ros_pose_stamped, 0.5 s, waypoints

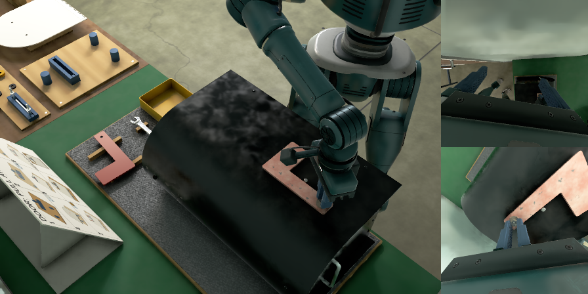R 564 -64 285, 0 1 -100, -89 -45 0, 12. L 559 162 599, 13 31 -94, 66 -74 -15, 110. Base. Camera 1154 -137 1106, -63 -15 -77, -23 97 0
right_pose: {position: {x: 0.5637, y: -0.0639, z: 0.2854}, orientation: {x: -0.851, y: 0.526, z: 0.004, w: 0.002}}
right_gripper: {position: 0.0118}
left_pose: {position: {x: 0.5587, y: 0.1624, z: 0.5994}, orientation: {x: -0.925, y: -0.341, z: -0.114, w: 0.125}}
left_gripper: {position: 0.1100}
base: {forward: 0.0000, left: 0.0000, turn_left: 0.000}

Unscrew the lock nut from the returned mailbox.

right_pose: {position: {x: 0.5647, y: -0.0641, z: 0.2853}, orientation: {x: -1.000, y: -0.026, z: -0.001, w: 0.004}}
right_gripper: {position: 0.0000}
left_pose: {position: {x: 0.5591, y: 0.1619, z: 0.5993}, orientation: {x: -0.925, y: -0.341, z: -0.114, w: 0.126}}
base: {forward: 0.0006, left: -0.0001, turn_left: 0.000}
